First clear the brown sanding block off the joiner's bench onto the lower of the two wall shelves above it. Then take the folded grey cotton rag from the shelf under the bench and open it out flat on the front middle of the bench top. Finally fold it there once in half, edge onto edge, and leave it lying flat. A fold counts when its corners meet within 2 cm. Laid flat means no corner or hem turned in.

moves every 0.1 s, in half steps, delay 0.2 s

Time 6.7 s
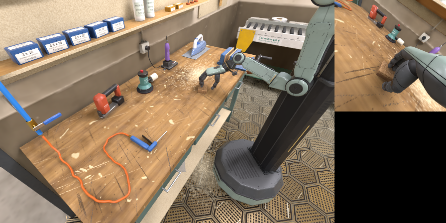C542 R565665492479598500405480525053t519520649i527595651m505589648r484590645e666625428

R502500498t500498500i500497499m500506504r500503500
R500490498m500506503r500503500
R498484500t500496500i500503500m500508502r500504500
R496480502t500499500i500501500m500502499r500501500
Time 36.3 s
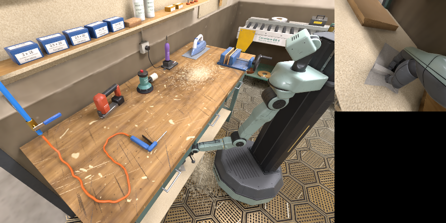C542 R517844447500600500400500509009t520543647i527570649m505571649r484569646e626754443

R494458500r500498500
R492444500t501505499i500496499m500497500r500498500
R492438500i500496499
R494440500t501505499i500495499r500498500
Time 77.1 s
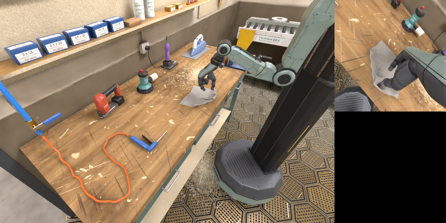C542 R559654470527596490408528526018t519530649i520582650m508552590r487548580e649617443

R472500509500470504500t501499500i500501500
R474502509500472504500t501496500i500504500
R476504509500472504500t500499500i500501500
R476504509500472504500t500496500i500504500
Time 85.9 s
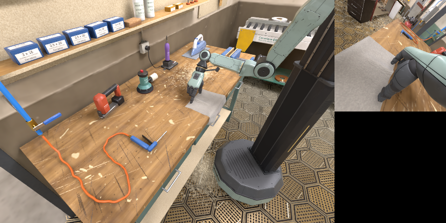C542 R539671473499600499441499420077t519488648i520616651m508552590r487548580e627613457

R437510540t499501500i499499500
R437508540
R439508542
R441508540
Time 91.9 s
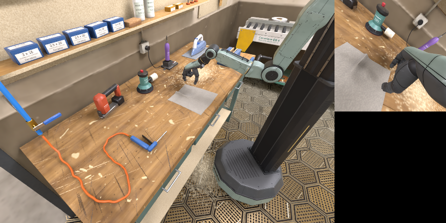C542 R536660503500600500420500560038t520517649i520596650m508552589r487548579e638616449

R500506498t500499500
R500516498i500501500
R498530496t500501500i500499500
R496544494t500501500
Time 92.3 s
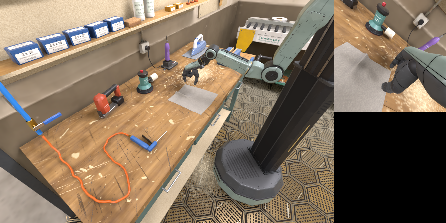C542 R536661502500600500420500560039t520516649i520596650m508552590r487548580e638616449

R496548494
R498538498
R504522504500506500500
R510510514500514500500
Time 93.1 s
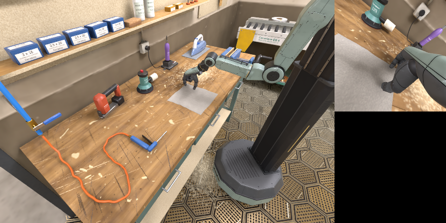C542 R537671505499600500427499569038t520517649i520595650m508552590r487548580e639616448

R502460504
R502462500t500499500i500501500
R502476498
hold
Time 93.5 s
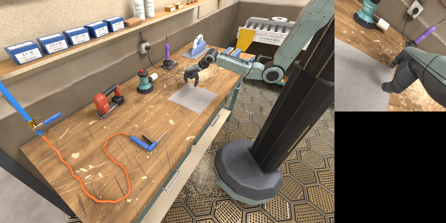C542 R539664506500600500430500571040t519516649i519597649m508552590r487548580e639616448

R498498500
hold
hold
R500500500500498500500i501499500
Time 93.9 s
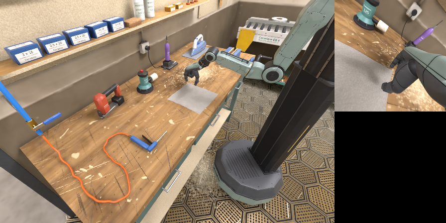C542 R539663506500600500430500571040t520516649i519597649m508552590r487548580e639616448

R498502498500494500500t500502500i501498500
R498504496500488500500t500503500i500497500
R498506496500484500500t500508499i500493500m500500497r500500497
R498510496500488500500t500501500i500499500m499500500r499500500
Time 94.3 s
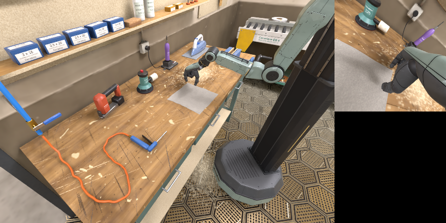C542 R538664505500600500426500568038t520517649i520595650m508552590r487548580e639616448

R498512496500492502500t500498500m500500501r500500501
R500514498
R502516500
R500516500
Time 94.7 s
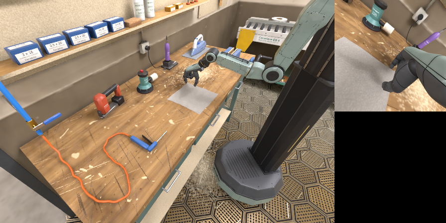C542 R538666505500600500422500562036t520518649i520594650m508552590r487548580e640616448

R500514500
R500514500
R502516500
R502514500
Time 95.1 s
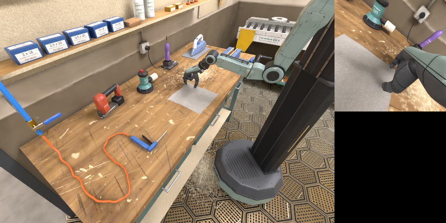C542 R538669505500600500422500563037t520517649i520594650m508552590r487548580e640616448

R500510500
R500508500
hold
Rt500501500
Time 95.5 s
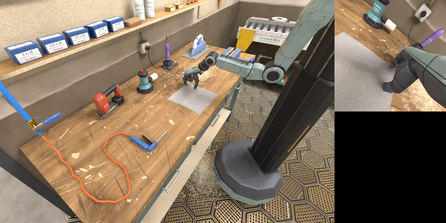C542 R538671505500600500422500563037t519517648i520594650m508552590r487548580e640616448

hold
R502508500500500500500t500502500i500499500
R504508498t500501500
R506508496t500505500i500496500m500500499r500500499
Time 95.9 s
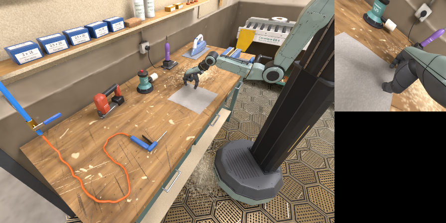C542 R538671505500600500422500563037t519517648i520594649m508552590r487548580e640616448

R508508494t501509500i501492500m500499496r500500496
R508508494t501510499i501490499
R508508494t501510499i501491499m500500496r500500496
R506508494t500509499i500492499m500500496r500500497
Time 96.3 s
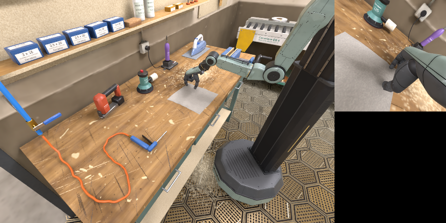C542 R539671504500600500422500563025t520524648i520586649m508552586r487548576e641617448

R506508496t500508500m500500496r500500497
R506506496t500507500i500495500m500500496r500500497
R506506496t500507500i500495500m500500496r500501497
R506508494t500507499i500495500m500500496r500501497
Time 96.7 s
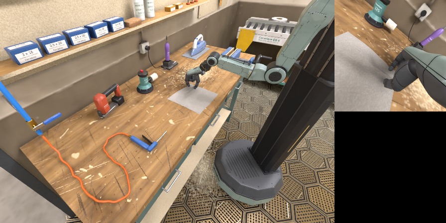C542 R541671503500600500422500563014t520532648i521579649m508552581r487549572e642617447

R508508494t501507499i501495499m500501497r500501497
R508506496t501507499i501495499m500501498
R506506496m500502498r500501498
R504506496i500497500r500502499
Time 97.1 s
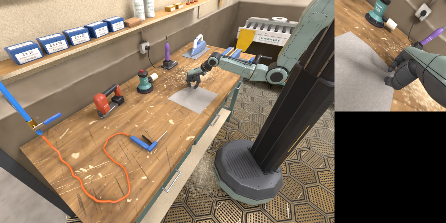C542 R542671502500600500422500563005t520539647i522573648m508553577r487550569e644617446

R504506496t500503500i500497500
Rt500503500i500497500
Rt500503500i500496500
Rt500504499i500496499
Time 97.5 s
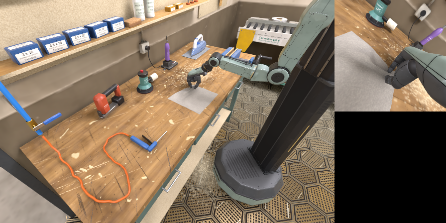C542 R543671501500600500422500563002t520542647i522571648m508554576r487552568e645617445

Rt500504499i501495499
hold
hold
Rt500503500i500496499
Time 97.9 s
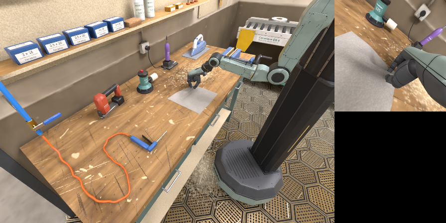C542 R542671501499600500422499563000t520544646i522569648m508554576r487552568e645617445

hold
hold
R500502500t500503499i501495499
R500500500t500503499
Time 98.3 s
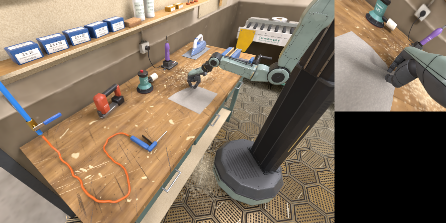C542 R542671501499600500422499563000t520545647i522569648m508554576r487552568e645617445

R500496500
R500494498t500504499i500496499
R500492498
R500488498
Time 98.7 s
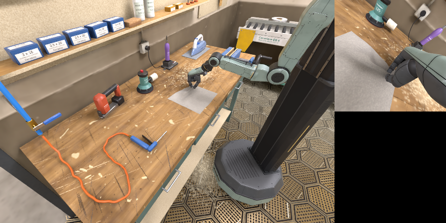C542 R543670501500600500422500563000t520546646i522566648m508554576r487552568e645617445

R502482494498500498500i500497499
R502476488498500496500t500504499
R504474484498500494500
R507476482496500494500
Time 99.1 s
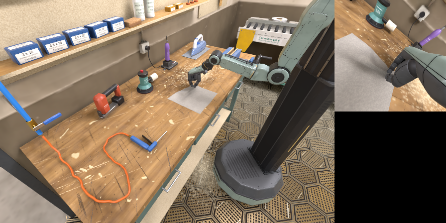C542 R543667500501600499422501563000t520546646i522566648m508554576r487552568e645617445

R513480480496500496500i501496499
R517484479496500496500
R517488481
R516492484498500498500
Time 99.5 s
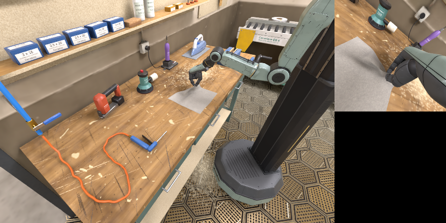C542 R546662495504600496422506563000t520546647i523566648m508554576r487552568e646617444

R519492481498500496500
R523492477496500496500
R523496479496500496500
R522498483498500496500
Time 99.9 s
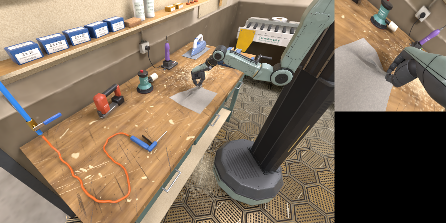C542 R551660490507600494423509563000t520546647i523566648m508554576r487552568e649617443

R522500483498500496500
R524502483498500496500
R527506481498500496500
R528508483496500496500
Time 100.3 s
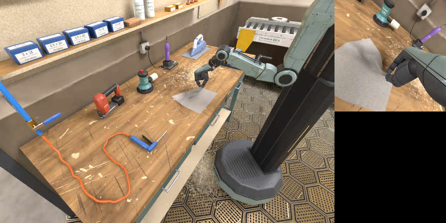C542 R555660487509599493423511563000t520546647i523566648m508554576r487552568e653618441

R524508485
R520508489498500498500
R522512489498500496500
R524518489
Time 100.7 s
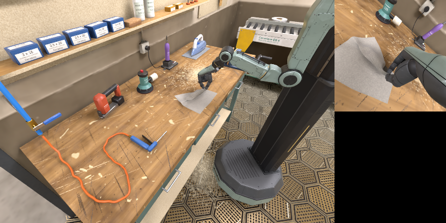C542 R561662483511599491423514562000t520546647i523566648m508554576r487552568e658618439

R522520493
R520520495
R518522499
R514524502
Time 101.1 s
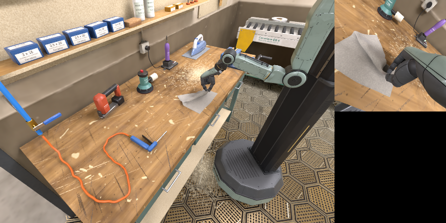C542 R566666482512599490423515562000t520546647i523566648m508554576r487552568e662617437

R508516502
R502506500
hold
hold
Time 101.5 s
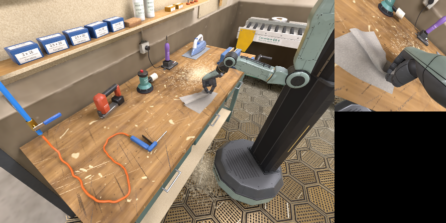C542 R567669482512599490423515562000t520546647i523566648m508554576r487552568e664617436

hold
R494492506
R486482512
R473474519
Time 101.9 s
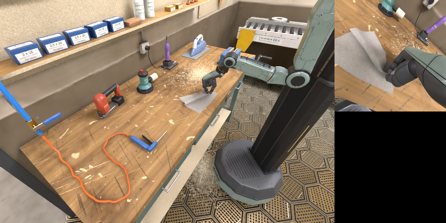C542 R567668483512599490423515562000t520546647i523566648m508554576r487552568e663617436

R461470527
R455470533
R453474535
R451482537
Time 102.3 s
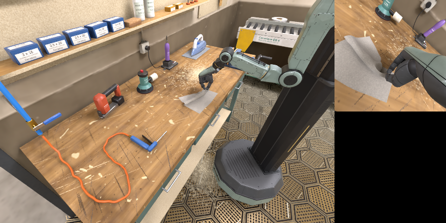C542 R559663488512599490423516562000t520546647i523566648m508554576r487552568e654618440

R449490538
R451496535
R455500533
R465502527
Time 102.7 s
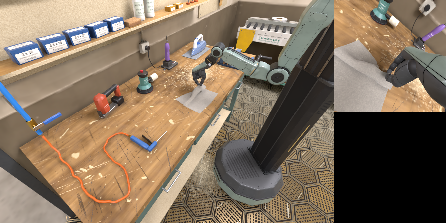C542 R549660496513599490423516562000t520546647i523566648m508554576r487552568e642617447

R477504519
R488502508
hold
hold
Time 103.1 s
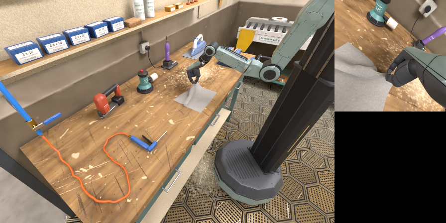C542 R543661501512599490423516562000t520546647i523566648m508554576r487552568e636616450

hold
R510502494
R522504487
R535506479
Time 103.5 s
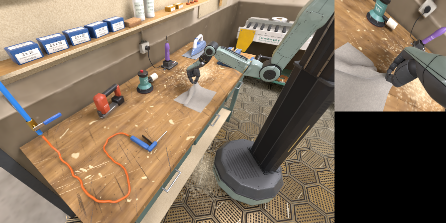C542 R544661500512599490423515562000t520546647i523566648m508554576r487552568e637616450

R543506473
R537508477
R526506483
R524508485
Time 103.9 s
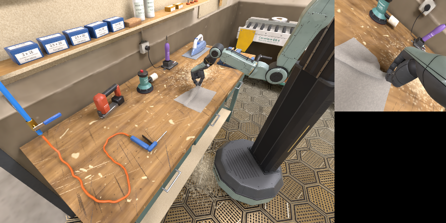C542 R552662495512599491423515562000t520546647i523566648m508554576r487552568e645617445

R527514481
R531520479
R531526479
R526524483
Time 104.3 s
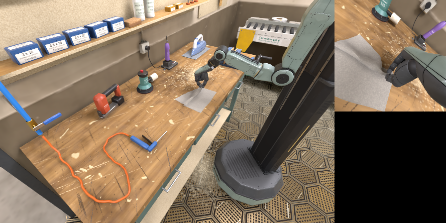C542 R557665491512599491423515562000t520546647i523566648m508554576r487552568e652618441

R516518490
R508512496
R502504498
hold
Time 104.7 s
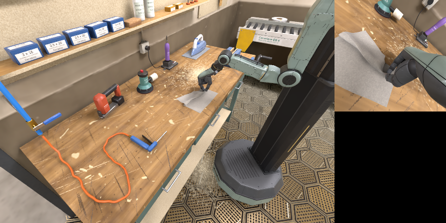C542 R561669489512599491423515562000t520546647i523566648m508554576r487552568e656618439

hold
R504500498
R508498494i500496499
R510498492t500502500i500499500m500500502r500499502
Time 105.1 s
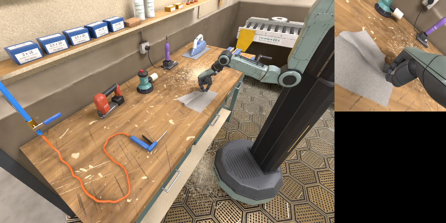C542 R562669488512599490423515562000t520546647i523566648m508554576r487552568e657618439

R512498492t500496501i499504501m500499505r500499506
R514498492t500493502i499508502m500498511r500496509
R516498490m500499507r500497508
R520498485t500493501i499506501r500499506
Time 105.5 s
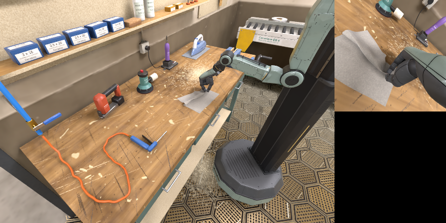C542 R564669486512599491423515562000t520543648i522570650m508552581r487549574e660617437

R522496485t500498500i500501500m500500503
R514488488t500496500i499503500
R504480490t500499500i500501500
R490470490t500496500i499504500m499500502
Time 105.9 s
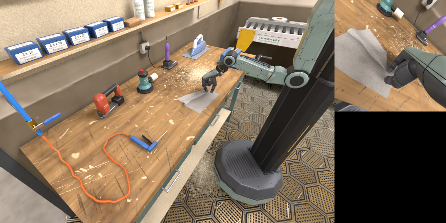C542 R568667483512599491423515562008t520537649i521575650m508552588r487548580e664617435

R478468487t500499500i500501500
R453474481t500496500i499504500
R429484476t500499500i500501500
R415490475t500496500i499504500
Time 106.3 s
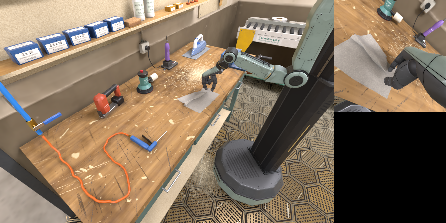C542 R563661480512599491423515562011t519534649i521577650m508552589r487548580e660617438

R409492473500502500500t500499500i500501500
R409494473502506504500t500497500i499504500
R411496475504512506500t500499500i500501500
R415502475506518508500t500496500i499504500
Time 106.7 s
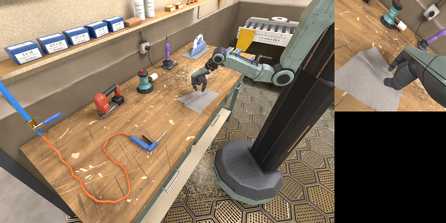C542 R543660475511599491425514564015t519532649i520580650m508552589r487548580e644617443

R419506474510524512500t500499500i499501500
R427510476510524512500t500497500i499504499
R437508480508522510500t500496500i499504499
R458506487506516508500
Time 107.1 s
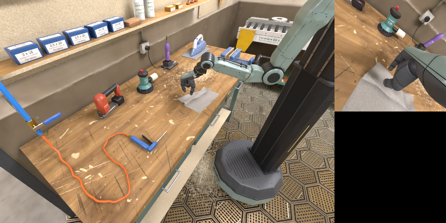C542 R523661469503600497437504577020t519529649i520583650m508552589r487548580e630615443

R476504491504510506500i500502500
R490502496
hold
hold
